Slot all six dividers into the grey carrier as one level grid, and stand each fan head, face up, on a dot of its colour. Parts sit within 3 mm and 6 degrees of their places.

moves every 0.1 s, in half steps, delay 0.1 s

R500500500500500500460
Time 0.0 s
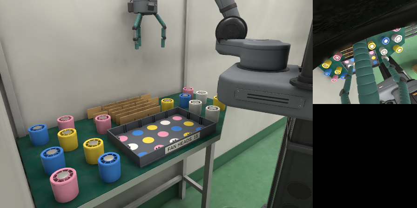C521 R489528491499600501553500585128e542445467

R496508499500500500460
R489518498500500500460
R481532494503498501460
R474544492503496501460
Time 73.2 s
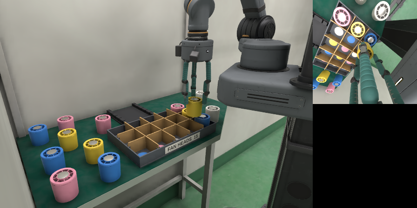C521 R530566424500600500589500546056e564446443

R487502479499500503500e480502492
hold
R500500500
hold
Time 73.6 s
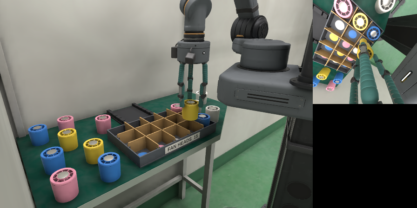C521 R527566420499600499589501545056e559447440

R500502500
R501514502502500499500
R501526502501500497500e471508489
R500540500
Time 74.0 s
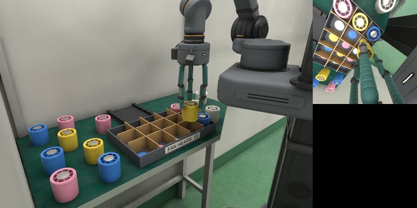C521 R527568420500600500589500545056e558448440

R497550499
R502556499
R503552501501500502500
R501542502
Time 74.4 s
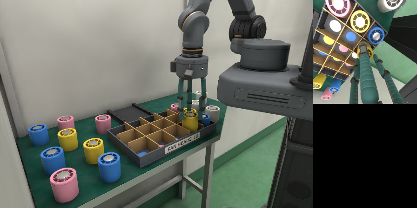C521 R527578420501600500589499546056e550452435

R500530500
R500516500
R500504500
hold
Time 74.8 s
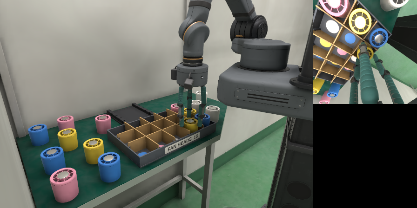C521 R527584420500600500589500545056e546457432

hold
R500502500500500500510
R500502500500500500508
hold
hold
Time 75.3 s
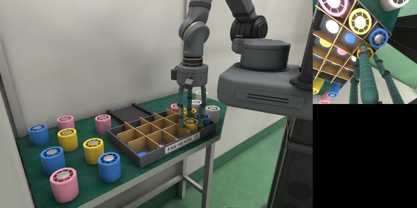C521 R527585420500600500589500545061e546457432

R499490498
R499474498
R501462502
R504458507
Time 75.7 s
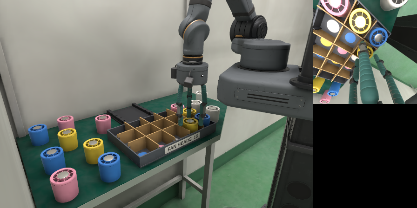C521 R527582420500600500589500545064e548455433

R518464521500500500508
R537478542
R554488560
R562494572e551484538
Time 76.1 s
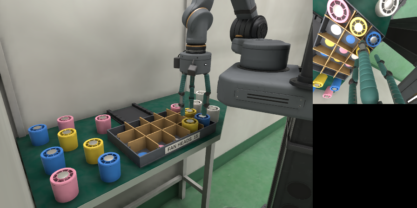C521 R530575423500600500589500546069e555449439

R565498575e561490536
R568500576e566494533
R565504573e565500524
R562508570e557506519
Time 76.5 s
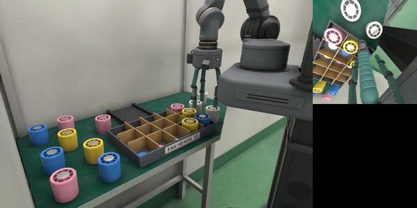C521 R545574441500600500589501546072e568446447

R551514557e539508514
R534518537e516512509
R517516520e501510504
R505508509e498506501
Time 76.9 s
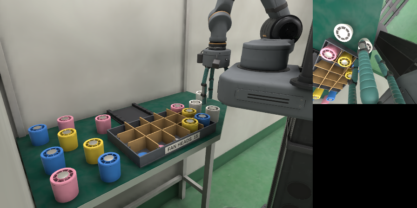C521 R556577453500600500589501545072e576448451

hold
hold
R499508498
R499516498
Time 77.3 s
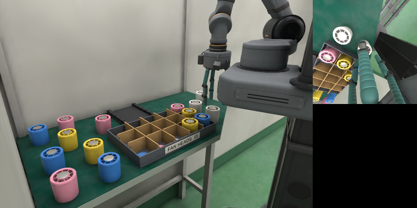C521 R557578454500600500589500546072e576449451

R499522498
R499522498
R501524497
R502524499500500500479
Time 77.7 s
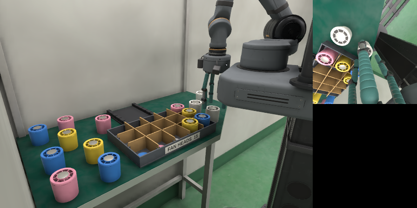C521 R556582453500600500589500545072e572452451

R500518500
hold
hold
hold
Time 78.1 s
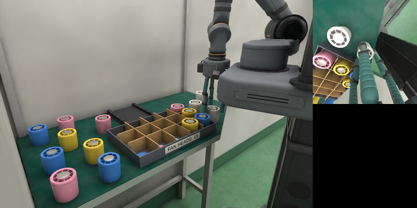C521 R556586453500600500589500545058e568455451

hold
R500498500
R500480500500500500493
R500458500500500500504
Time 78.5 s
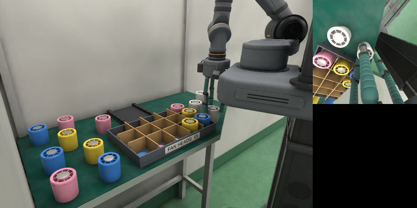C521 R556586453500600500589500545056e569454451

R496436495
R487424487
R471432472
R455448454
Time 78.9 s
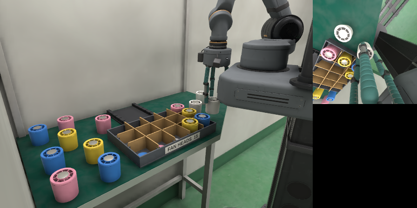C521 R555573452500600501589500545056e580446450

R437470439
R427488428
R423498423e429512484
R423502421e419508485
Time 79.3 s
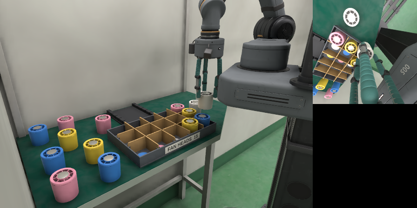C521 R543566440501600501589499545056e577445446

R419502422e415510478
R421502421e416510471
R425500422e420510468
R429500427e425508464
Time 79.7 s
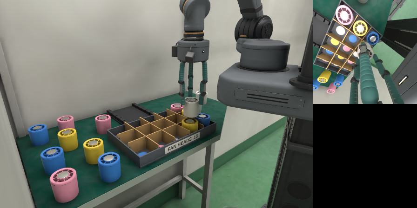C521 R526566423501600500589499545056e559447441

R443502443499498503500e445508470
R461504460
R483502480
hold
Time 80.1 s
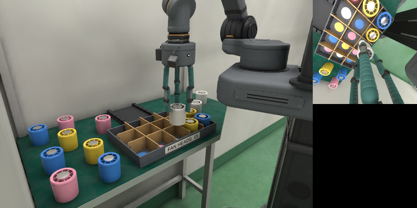C521 R514566410501600500589499546056e546450435

hold
hold
R500512500
R500528500502500499500
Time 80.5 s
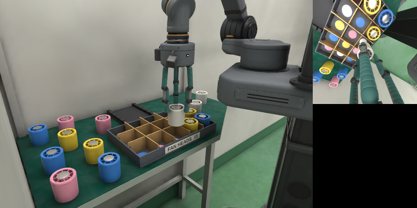C521 R514566410500600500589500546056e546450434

R501542502
R501550502500500500500
R501554502
R500552500
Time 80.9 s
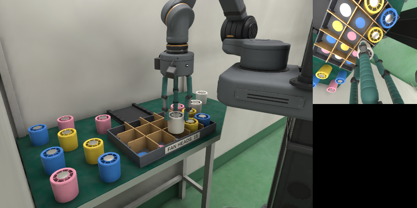C521 R514575410500600501589499546056e542454431

R500542500
R500530500
R500514500
R500504500
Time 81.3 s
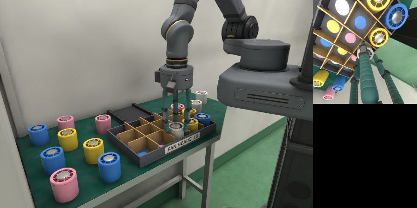C521 R514584410500600500589499546056e537460427

hold
hold
R500502500500500500510
R500502500500500500508
hold
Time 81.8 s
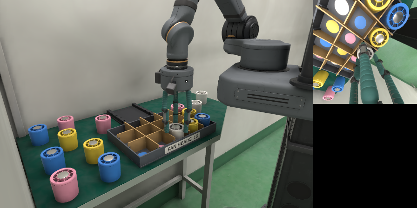C521 R514585410500600500589500546056e537460427

hold
R500490500
R500474500
R500456500
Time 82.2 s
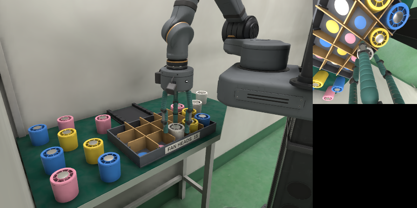C521 R514584410500600500589500546064e537460427

R500442500
R499454498500500500508
R500484500
R500504500
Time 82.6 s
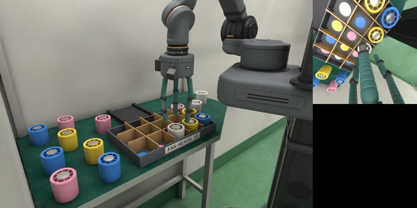C521 R514574410500600500589500546065e542453431

R500506500
hold
hold
hold
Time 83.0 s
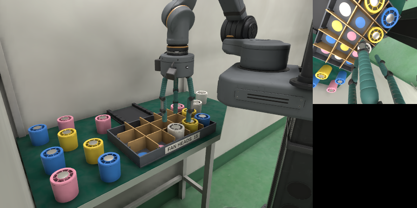C521 R514574410500600500589500546072e542454431

hold
B501504500
B506514500
B512529500
B516542500
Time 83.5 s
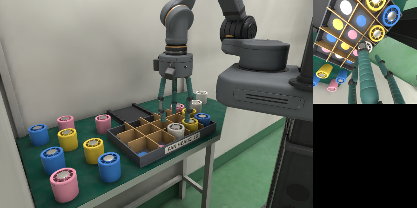C521 R511574408499600500589501546072e540454430

B519550500
B520551500
B518546500
B514535501
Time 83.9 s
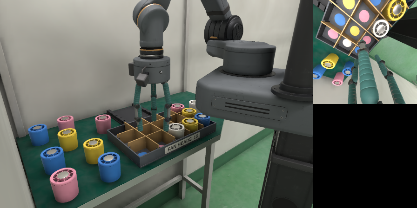C521 R492574394500600500589500546072e523454417

B508521501
hold
hold
hold
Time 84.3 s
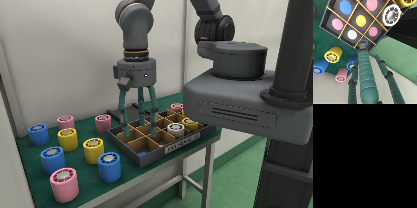C521 R486575388500600500589500546072e514454410

hold
hold
hold
hold
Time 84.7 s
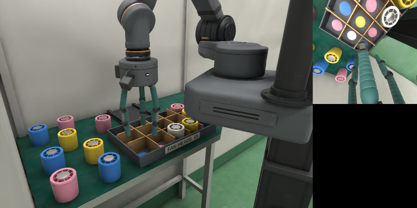C521 R486574389500600500589500546072e514454410

R488502489
R470504474
R449506456
R437508443
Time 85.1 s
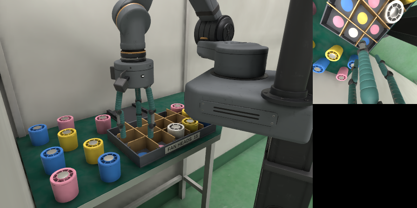C521 R482575385500600500589500546072e512455408

R431508439
R433510440
R449510454
R467510471
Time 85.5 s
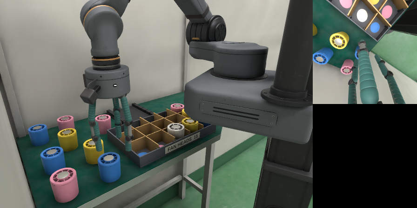C521 R468577373501600500589499546072e501461400

R483506487
hold
hold
hold
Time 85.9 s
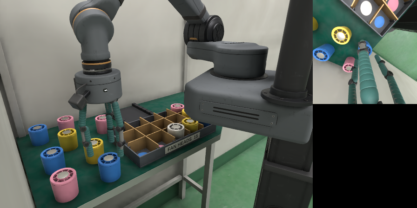C521 R465578370500600500589500546072e497464397

hold
R499508498
R501516496
R500520494
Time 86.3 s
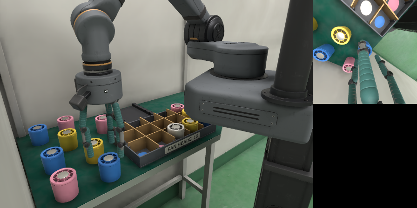C521 R465579370500600500589500546072e497464397

R501522496
R501524497
R502526499500500500479
R500518500
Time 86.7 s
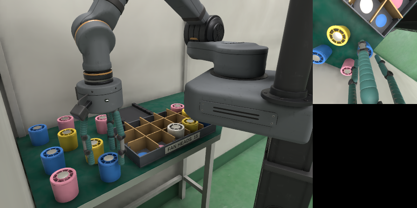C521 R465584369500600500589500546072e495467395

hold
hold
R500500500
hold
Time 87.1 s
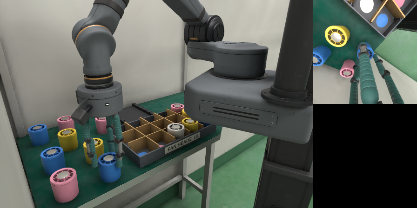C521 R465586369500600500589500546056e495468394

R500496500
R500480500500500500493
R500462500500500500504
R504444505
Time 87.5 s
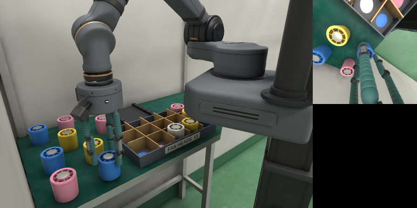C521 R465584369500600500589500546056e495467395

R513434514500498500500
R525438532500494500500
R539450548499492498500
R551466565499490498500
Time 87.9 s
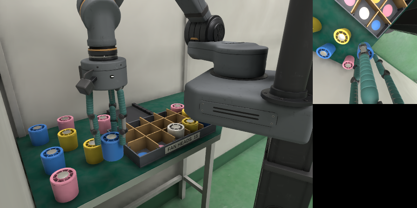C521 R469570374499600500587501548056e502459401

R560478577502488499500
R566490583502486499500
R569496584501486497500
R569498584499486498500
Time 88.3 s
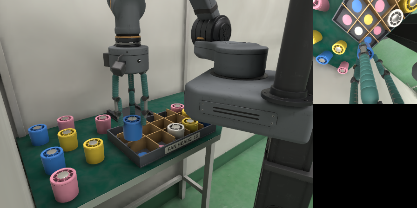C521 R482566390499600500583501556056e514450413

R569500584499486498500
R569500584502486499500
R569500584502486499500e563486542
R569500584501488497500e570492540
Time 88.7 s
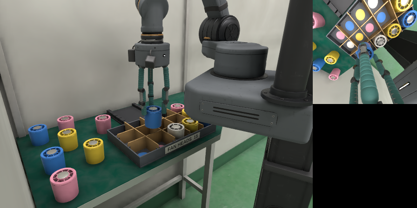C521 R497566408498600499576502565056e527445423

R569500584499488498500e573496535
R565500581500488500500e573494528
R562502576502490499500e564498521
R548502560502494499500e548502511
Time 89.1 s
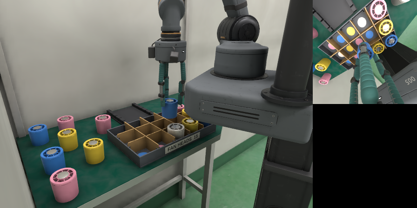C521 R511566426499600498570502571056e543444431

R532502540502496499500e531502504
R515502518e513502500
hold
R498500501
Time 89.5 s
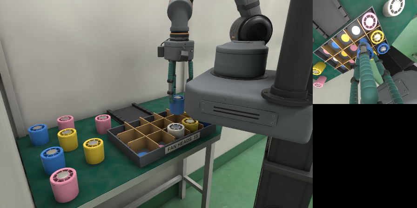C521 R517567433499600499568501573056e550444433

hold
R500502500
R499520503
R499540504
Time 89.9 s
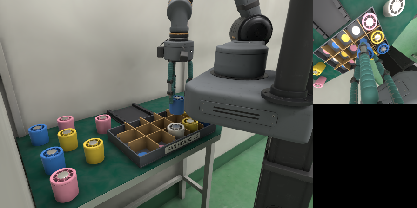C521 R517567433499600499568501573056e550444433

R499558503
R500566500
R502560499
R502546499500500500500
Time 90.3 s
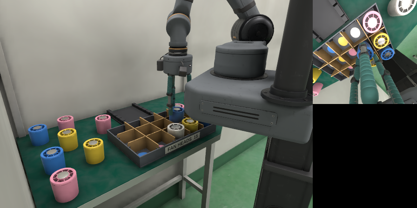C521 R517580434499600499568501573056e539450433

R500524500
hold
hold
hold
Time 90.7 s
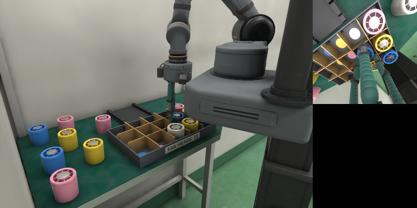C521 R517585434499600499568501573056e533454433

R500500500500500500510
R500500500500500500508
hold
hold
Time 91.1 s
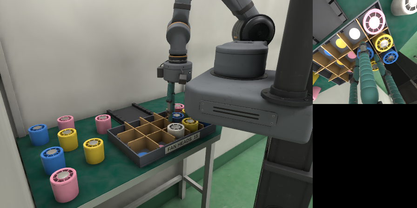C521 R517585434499600499568501573064e533454433

R500490500
R500472500
R508458510
R520458529e561474511
